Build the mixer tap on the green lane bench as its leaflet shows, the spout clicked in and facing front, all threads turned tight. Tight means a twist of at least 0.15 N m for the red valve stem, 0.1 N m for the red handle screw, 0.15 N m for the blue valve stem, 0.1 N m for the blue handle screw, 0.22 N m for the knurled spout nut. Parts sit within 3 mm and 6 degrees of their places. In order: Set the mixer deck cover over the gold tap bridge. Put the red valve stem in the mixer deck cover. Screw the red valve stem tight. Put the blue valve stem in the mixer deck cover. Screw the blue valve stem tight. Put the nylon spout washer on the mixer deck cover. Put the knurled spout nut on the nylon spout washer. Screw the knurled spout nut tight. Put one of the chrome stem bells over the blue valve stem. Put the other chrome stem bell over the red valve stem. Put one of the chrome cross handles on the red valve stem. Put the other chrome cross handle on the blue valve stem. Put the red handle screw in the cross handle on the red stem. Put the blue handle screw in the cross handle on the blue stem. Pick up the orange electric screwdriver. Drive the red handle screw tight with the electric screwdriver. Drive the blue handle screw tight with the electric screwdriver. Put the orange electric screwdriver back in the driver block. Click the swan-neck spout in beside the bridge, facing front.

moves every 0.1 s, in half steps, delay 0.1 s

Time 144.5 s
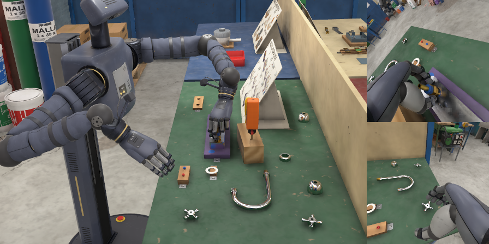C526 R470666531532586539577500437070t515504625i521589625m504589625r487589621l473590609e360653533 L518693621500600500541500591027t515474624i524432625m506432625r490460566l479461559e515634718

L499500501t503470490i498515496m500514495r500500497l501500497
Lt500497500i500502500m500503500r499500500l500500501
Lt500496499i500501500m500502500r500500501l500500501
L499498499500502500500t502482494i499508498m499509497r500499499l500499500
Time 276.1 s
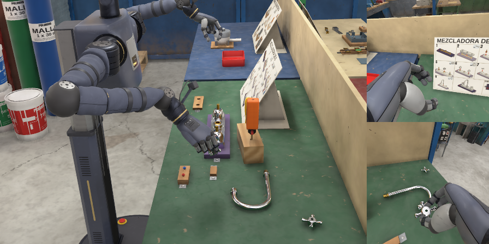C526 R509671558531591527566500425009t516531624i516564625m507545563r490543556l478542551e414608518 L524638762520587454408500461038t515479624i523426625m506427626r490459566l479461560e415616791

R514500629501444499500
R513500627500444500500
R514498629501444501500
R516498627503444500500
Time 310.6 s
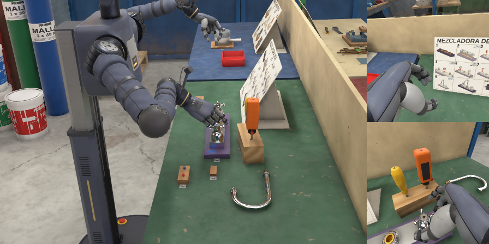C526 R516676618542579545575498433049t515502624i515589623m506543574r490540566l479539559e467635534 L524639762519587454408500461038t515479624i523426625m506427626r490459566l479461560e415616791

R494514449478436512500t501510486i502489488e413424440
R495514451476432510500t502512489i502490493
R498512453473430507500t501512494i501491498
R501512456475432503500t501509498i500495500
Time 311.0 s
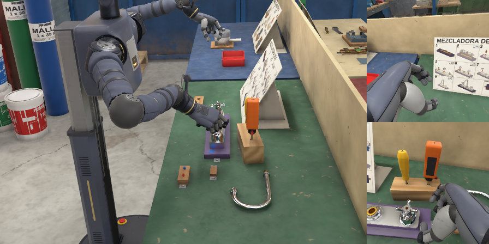C526 R514680608514589543596498473028t516516609i517574608m506543574r490540566l479539559e450620522 L524638762519587454408500461038t515479624i523426625m506427626r490459566l479461560e415616791

R502512460476434499500t501508499i501495500
R501512462476434496500t500497500i500499500e489468494
R498512462476434493500t499494500i500499500e497468497
R498512462479436490500t500501500i500498500
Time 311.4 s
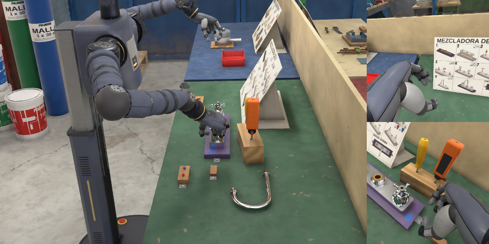C526 R513683598495596528597499523015t517526606i517568608m506543574r490540566l479539559e443612519 L524638762519587454408500461038t515479624i523426625m506427626r490459566l479461560e415616791

R497512463480438489500t500503500
R495512465480438486500t501504500
R494512463483438483500t500503500
R492514462484436482500t500502499i500497499m500500499r500500499
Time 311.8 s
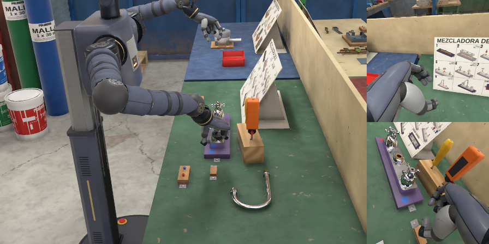C526 R512686590495599509577498564015t517525607i517566608m506543574r490540566l479539559e442608519 L524638762519587454408500461038t515479624i523426625m506427626r490459566l479461560e415616791

R488516461484432479500t500503500i500499500m499500500r499500500
R480518461487430476500t500502499i500497499m500500499
R463518461490430476500t501501500i500501500m500500501r500500501
R444518463493430476500
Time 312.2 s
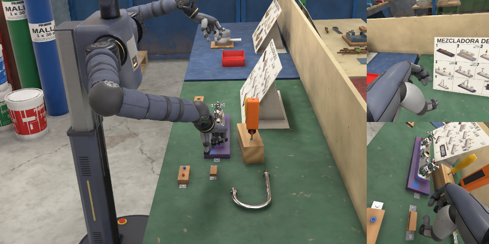C526 R510689581508600499538498593011t517528606i518564608m506543574r490540566l479539559e439610518 L524639762519587454408500461038t515479624i523426625m506427626r490459566l479461560e415616791

R426520464497430475500m500500501
R419522466501432473500
R423520470504438476500
R436518474504446482500
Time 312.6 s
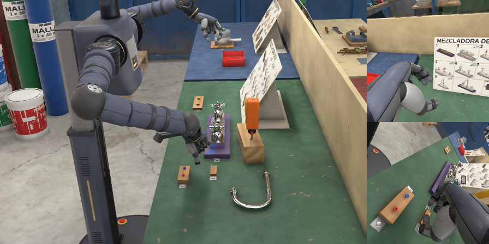C526 R496693574527596505488499599011t518529606i518565607m506543575r490540566l479539560e427611517 L524638762519587454408500461038t515479624i523426625m506427626r490459566l479461560e415616791

R454514481501462487500
R473508488501476493500
hold
hold
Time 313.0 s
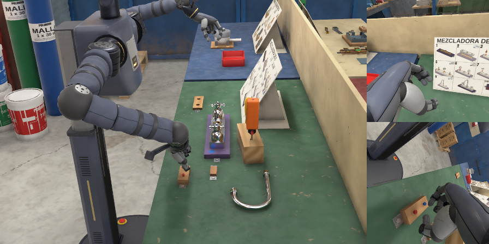C526 R486696570534593516459500591011t518529606i518565607m506543575r490540566l479539560e420610517 L524638762519587454408500461038t515479624i523426625m506427626r490459566l479461560e415616791

R500500500500500500500
hold
hold
R500506500
R500512500
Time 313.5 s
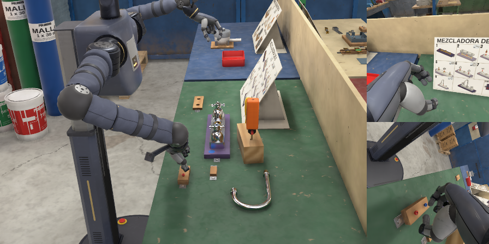C526 R485696570534593516458499591011t518529606i518565607m506543575r490540566l479539560e420610517 L524638762519587454408500461038t515479624i523426625m506427626r490459566l479461560e415616791

R501520499
R501524499499500499500
R501526499
R500524500
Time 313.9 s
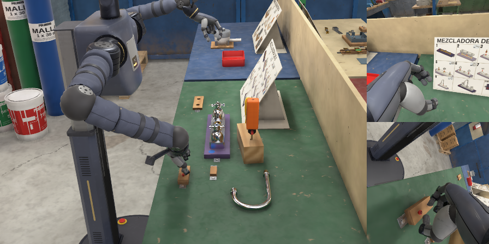C526 R486700570534593516458500591011t518529606i518565607m506543575r490540566l479539560e422611517 L524638762519587454408500461038t515479624i523426625m506427626r490459566l479461560e415616791

R500516500
R500510500
hold
hold
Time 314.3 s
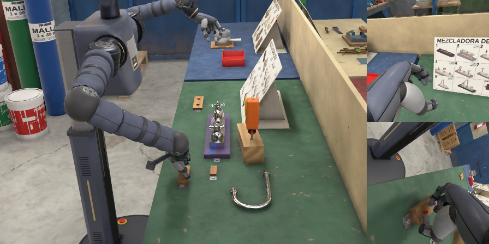C526 R486703570534593516458500591011t518529606i518565607m506543575r490540566l479539560e424612517 L524638762519587454408500461038t515479624i523426625m506427626r490459566l479461560e415616791

hold
R501500499
Rt499504500i500496500
Rt500505500
Ri501495500
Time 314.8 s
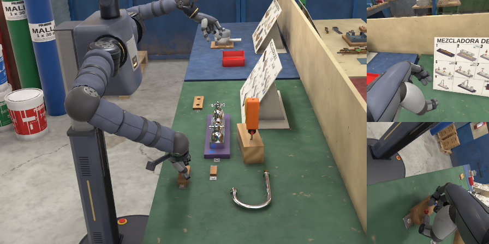C526 R486704569534593516458500591010t518529606i518565608m506543575r490540566l479539560e424612517 L524638762519587454408500461038t515479624i523426625m506427626r490459566l479461560e415616791

Ri500495500
Ri501495500
Rt500501500i501495500
Rt500502500i501495500
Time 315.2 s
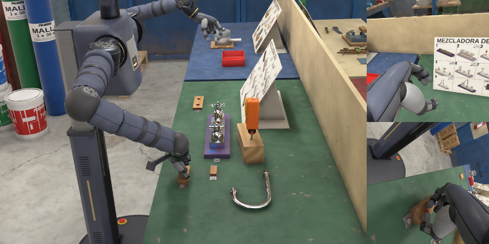C526 R486704569534593516458500591002t518534606i518559608m506543575r490540566l479539560e424612517 L524638762519587454408500461038t515479624i523426625m506427626r490459566l479461560e415616791

Rt499503500i500495500
Rt500499500i499500500
Rt500501499i500499499m500500498r500500499l500500499
Rm500500497r500500497l500500498
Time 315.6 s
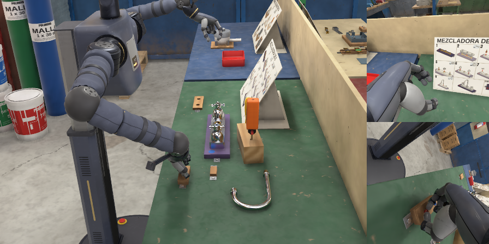C526 R486704569534593516458500591000t517534607i519555609m506543574r490540566l479539560e424612517 L524638762519587454408500461038t515479624i523426625m506427626r490459566l479461560e415616791

Rt500502499i500497499m500500497
Rm500500497r500500497l500501498
R500494500l500501498
R500486500r500501498
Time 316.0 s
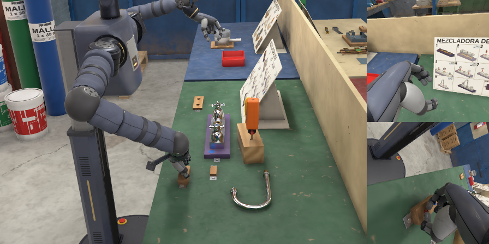C526 R486704569534593516458500591000t517534606i519555608m506543571r490540563l479539557e424612517 L524638762519587454408500461038t515479624i523426625m506427626r490459566l479461560e415616791

R500482500m500500499
R500482500
R500480500
R500480500
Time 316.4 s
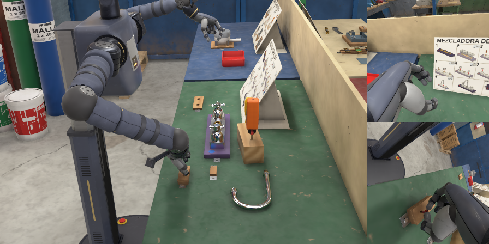C526 R486700569534593516458500591000t517534607i519555608m506543570r490541562l478540556e422611517 L524638762519587454408500461038t515479624i523426625m506427626r490459566l479461560e415616791

R500488500
hold
hold
R504496510
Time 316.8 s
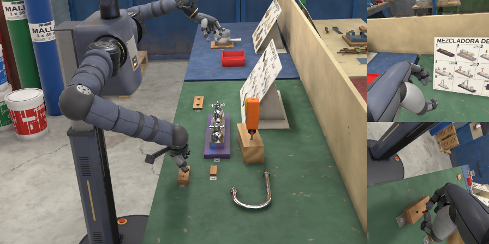C526 R486698569534593516458500591000t517534607i519555608m506543569r490541562l478540556e421611517 L524638762519587454408500461038t515479624i523426625m506427626r490459566l479461560e415616791

R509492525500502500500
R516486546500506500500
R522480566501510501500
R528474583501512501500e550500501
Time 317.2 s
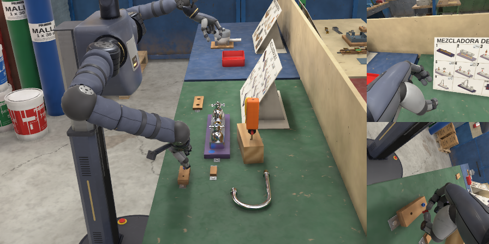C526 R488696575535593515460500592000t517534607i519555608m506543569r490541562l478540556e423611517 L524638762519587454408500461038t515479624i523426625m506427626r490459566l479461560e415616791

R532470593500512500500e562496502
R532468596500514500500
R531468597500516500500
R531466597501516499500
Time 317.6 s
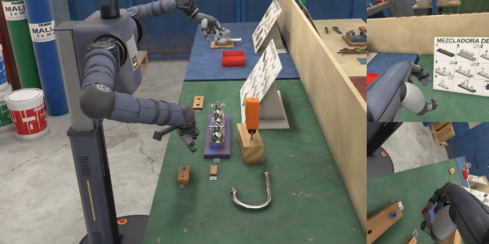C526 R495690593535593512468500595000t517534607i519555608m506543569r490541562l478540556e436611518 L524639762519587454408500461038t515479624i523426625m506427626r490459566l479461560e415616791

R534466597501516499500e595484526
R534468597500516500500e604480534
R532468599500516500500
R532468599501516501500
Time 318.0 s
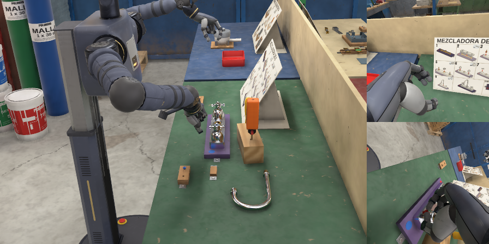C526 R502683614537593507479500598000t517534607i519555608m506543569r490541562l478540556e456608524 L524638762520587455408500461038t515479624i523426625m506427626r490459566l479461560e415616791

R531466597503516500500
R532468596501516499500
R532466596501518499500
R534468597500518500500
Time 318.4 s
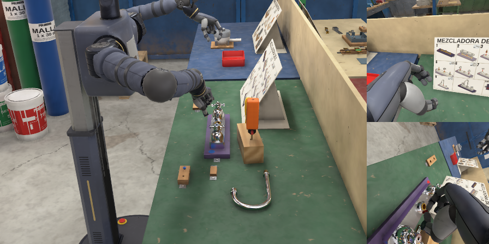C526 R509676635537593503490500600000t517534607i519555608m506543569r490541562l478540556e477608536 L524638762519587454408500461038t515479624i523426625m506427626r490459566l479461560e415617791

R534470597500516500500
R532476596501514499500
R531484592501512499500e556502588
R527494582500510500500
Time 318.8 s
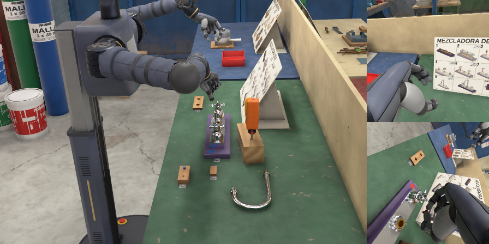C526 R517670656537593499502500600000t517534607i519555608m506543569r490541562l478540556e493610554 L524639762519587454408500461038t515479624i523426625m506427626r490459566l479461560e415617791

R522502569500508500500
R516508549501506499500
R510506530
R504504513
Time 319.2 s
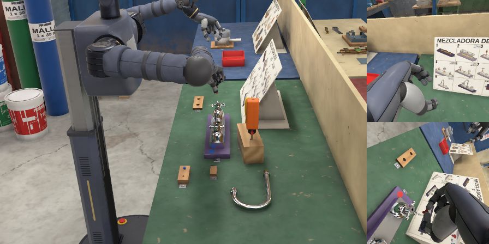C526 R522670671537593497509500600000t517534607i519555608m506543569r490541562l478540556e501611569 L524639762519587454408500461038t515479624i523426625m506427626r490459566l479461560e415616791

hold
hold
hold
R500506497
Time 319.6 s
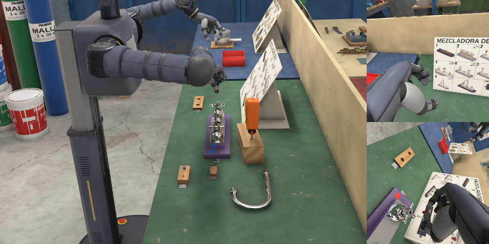C526 R523670672537593497509500600000t517534607i519555608m506543569r490541562l478540556e502612571 L524638762519587454408500461038t515479624i523426625m506427626r490459566l479461560e415616791

R500514497
R500526500
R500536500
R500538500
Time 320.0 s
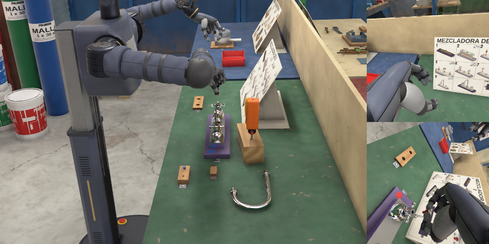C526 R523673672537593497509500600000t517534607i519555608m506543569r490541562l478540556e502614571 L524638762519587454408500461038t515479624i523426625m506427626r490459566l479461560e415616791

R500534500
R499526499
R499516499
R500508500
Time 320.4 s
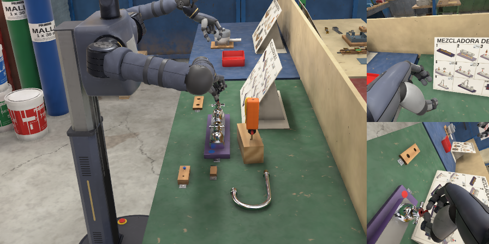C526 R523681672537593497509500600000t517534607i519555608m506543569r490541562l478540556e501620571 L524639762519587454408500461038t515479624i523426625m506427626r490459566l479461560e415616791

hold
hold
hold
R500502500
hold
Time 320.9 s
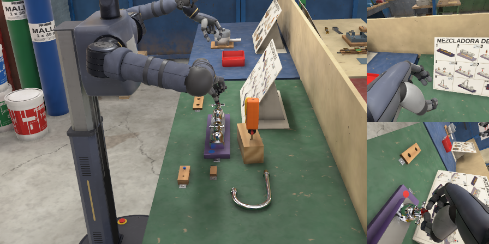C526 R523682672538593497509500600000t517534607i519555608m506543569r490541562l478540556e501620571 L524639762519587454408500461038t515479624i523426625m506427626r490459566l479461560e415616791

R499504499
R499504499
hold
R500502500
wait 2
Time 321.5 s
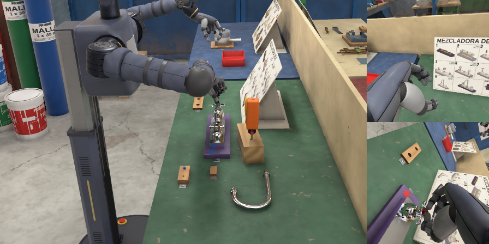C526 R523683672538593497509500600000t517534607i519555608m506543569r490541562l478540556e501621571 L524638762519587454408500461038t515479624i523426625m506427626r490459566l479461560e415616791

Rt500501499i500499499
Rt500500501i500499500
Rt500498500i500502500
Rt500497500i500503500
Rt500495501i499505500
Rt500494500i499509500m500500502r500500502l500500501
Rt500497500l500500502
Rt500500499m500500502
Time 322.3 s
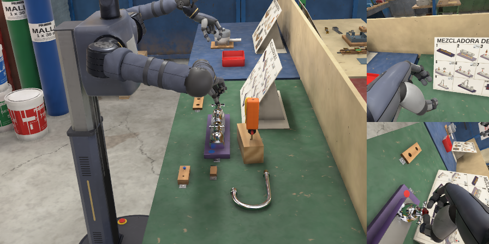C526 R523683672537593497509500600008t517529607i518560608m506543570r490541562l478540556e501621571 L524639762519587454408500461038t515479624i523426625m506427626r490459566l479461560e415616791

Rm500500503r500500502
Rl500500501
R499496499
R497490500r500499501
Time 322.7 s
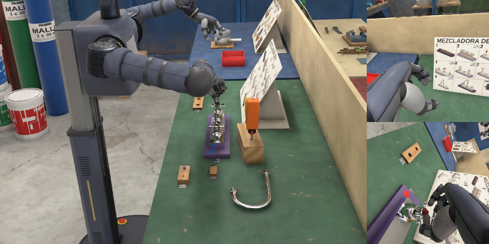C526 R523683672538593497509500600010t517529606i518565608m506543573r490541565l478540558e501621571 L524639762519587454408500461038t515479624i523426625m506427626r490459566l479461560e415616791

R497486500
R496482501r500499501l501499501
R496482499
R496484499
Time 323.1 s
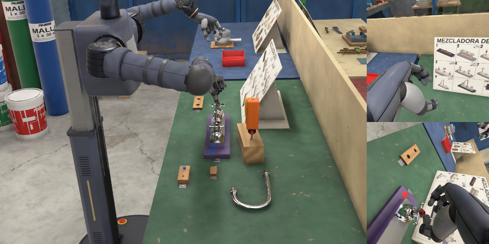C526 R522679672538593497509500600010t517529606i518565608m506543574r490540566l478539559e501620571 L524638762519587454408500461038t515479624i523426625m506427626r490459566l479461560e415616791

R497490500
hold
hold
hold
R498496493
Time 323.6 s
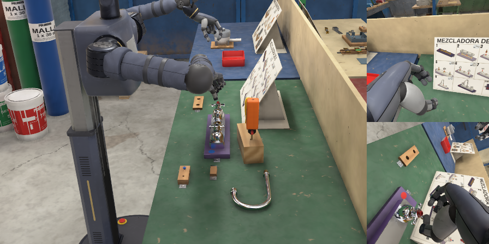C526 R522678672538593497509500600010t517529606i518565608m506543574r490540566l479539559e501618571 L524639762519587454408500461038t515479624i523426625m506427626r490459566l479461560e415616791

R494494483t500499500e496488485
R487496462500498500500
R478502439499496501500
R468510413499494501500
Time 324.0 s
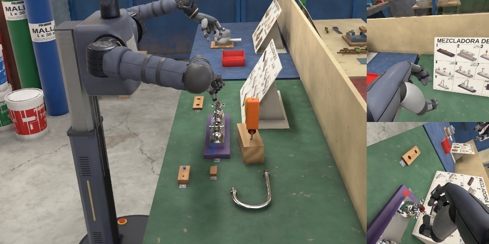C526 R520677667538593497508500600011t517528606i518565608m506543574r490540566l479539559e500617567 L524639762519587454408500461038t515479624i523426625m506427626r490459566l479461560e415616791

R462516393500492500500
R457522383500490500500e426486392
R457524380500488500500
R457524380499488501500
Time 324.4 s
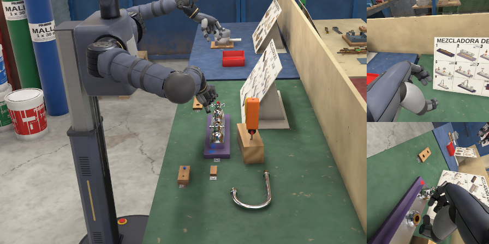C526 R511681644538593499501500600011t517528606i518565608m506543574r490540566l479539559e487615547 L524639762519587454408500461038t515479624i523426625m506427626r490459566l479461560e415616791

R455524380499490501500
R455524380500490503500
R456524379499490501500
R460522386499490501500
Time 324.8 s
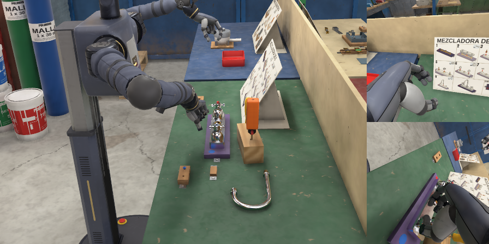C526 R501686619537593503493500600011t517528606i518565608m506543574r490540566l479539559e464610527 L524638762519587454408500461038t515479624i523426625m506427626r490459566l479461560e415616791

R463522394500490500500e378500459
R466524397500490500500e371524472
R463526397499492501500e377524483
R468526407499494501500
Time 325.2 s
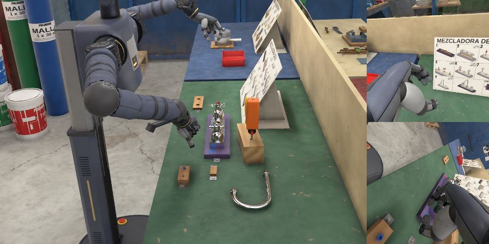C526 R493691596537593505486500599011t517528606i518565608m506543574r490540566l479539559e437609518 L524639762519587454408500461038t515479624i523426625m506427626r490459566l479461560e415616791

R475524425499494501500
R484520448
R491514469
R496508485500498500500
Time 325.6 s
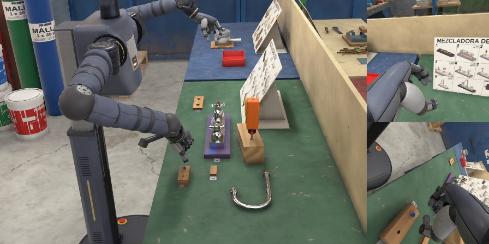C526 R487695582537593506483500599011t517528606i518565608m506543574r490540566l479539559e421611517 L524638762519587454408500461038t515479624i523426625m506427626r490459566l479461560e415616791

R497502494
hold
hold
R501506499
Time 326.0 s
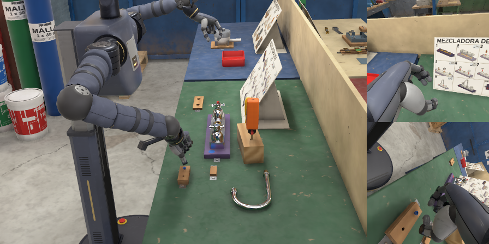C526 R487696581537593507483500598011t517528606i518565608m506543574r490540566l479539559e419611517 L524638762519587454408500461038t515479624i523426625m506427626r490459566l479461560e415616791

R501512499
R501520499
R501524499
R500526497
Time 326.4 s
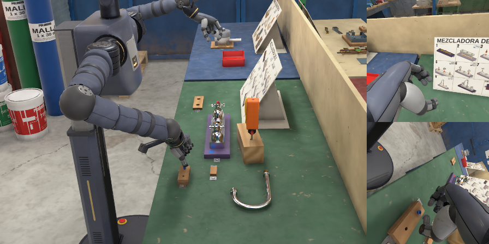C526 R487699580537593507483500598011t517528606i518565608m506543574r490540566l479539559e421611517 L524638762519587454408500461038t515479624i523426625m506427626r490459566l479461560e415616791

R500524497
R500518500
R500510500
hold
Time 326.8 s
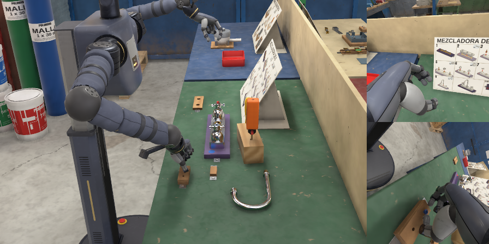C526 R487703580537593507482500598011t517528606i518565608m506543574r490540566l479539559e424612517 L524638762519587454408500461038t515479624i523426625m506427626r490459566l479461560e415616791

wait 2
R499500501
Rt500504500i500495499
Rt500505500
Ri500495500
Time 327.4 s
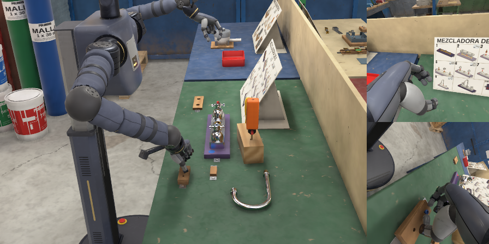C526 R487704580537593507483500598008t517530606i518563608m506543574r490540566l479539559e424612517 L524638762519587454408500461038t515479624i523426625m506427626r490459566l479461560e415616791

Ri500495500
Rt500502500i500495500
Rt500502500i500495500
Rt500503500i500495500
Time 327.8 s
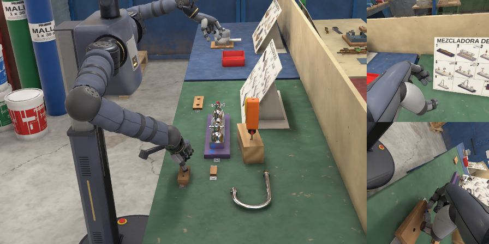C526 R487704580537593507483500598001t517534606i518557608m507543574r490540566l479539559e424612517 L524638762519587454408500461038t515479624i523426625m506427626r490459566l479461560e415616791

Rt500503500i500495500
Rt500500499i500499499
R500500500i501498498m500500498r500501498l500500499
Rm500500497l500500498
